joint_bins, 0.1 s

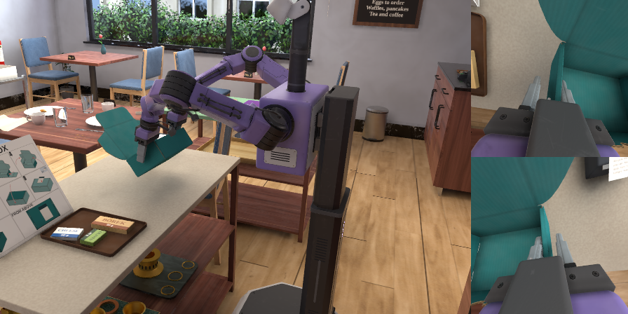R joints 121 18 49 87 -48 -64 72, 587 -82 146, 22 6 -97, 1 -100 -6, 27. L joints 123 31 48 96 -55 -69 75, 573 160 150, 22 1 -98, 4 -100 0, 36. Torso joints 716. Base. Camera -261 1392 722, 33 -87 -36, -93 -37 3

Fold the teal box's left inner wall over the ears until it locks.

126 129 128 126 128 128 126 70 126 126 129 125 129 127 128 96 128 128 128 128
